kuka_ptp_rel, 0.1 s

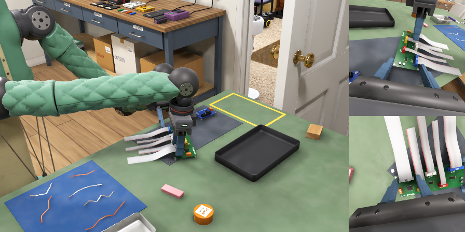R joints 88 -7 -87 47 -95 97 -1, 923 224 29, -6 -10 -99, -82 58 0, 48. L joints 20 30 -1 115 54 -71 166, 812 322 18, 72 -49 -50, -56 -83 0, 69. Torso joints 566. Camera 1585 -418 670, -62 60 -50, 71 70 -4

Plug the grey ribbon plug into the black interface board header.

R: PTP_REL {A1 0.01, A2 0.78, A3 0.27, A4 1.46, A5 -0.17, A6 -0.86, A7 0.66}
R: GRIP(52.6)
L: GRIP(59.2)
